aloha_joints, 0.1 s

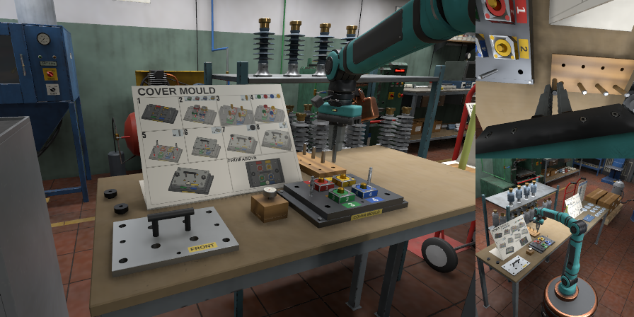R joints 32 -1 105 0 75 56, 556 -308 96, 0 0 -100, 100 4 0, 11. Base. Camera 81 434 315, 75 -60 -30, -62 -78 1
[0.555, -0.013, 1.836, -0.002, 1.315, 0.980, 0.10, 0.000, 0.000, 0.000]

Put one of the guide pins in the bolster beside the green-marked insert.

[0.510, -0.098, 1.901, -0.001, 1.336, 0.955, 0.00, 0.000, 0.000, 0.000]
